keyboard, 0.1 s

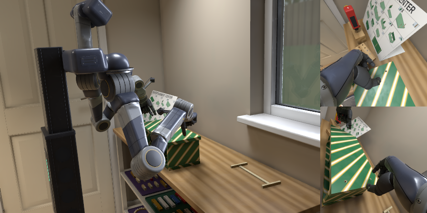R 96 378 1291, 5 92 40, 21 -40 89, 23, tips 16 21 124, 15 73 125, 6 44 74, -10 40 66, -21 39 60. L -65 375 1663, 52 85 -7, 37 -29 -88, 23, tips 15 -20 124, 15 -73 125, 6 -44 74, -10 -40 66, -21 -39 60. Base. Camera 1330, -1 20 98, 100 6 0

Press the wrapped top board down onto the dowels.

R> a5 r8 w6 k3 x6 L> d2 r3 s4 i2 e4 j1 x7 thumb 0 -1 0
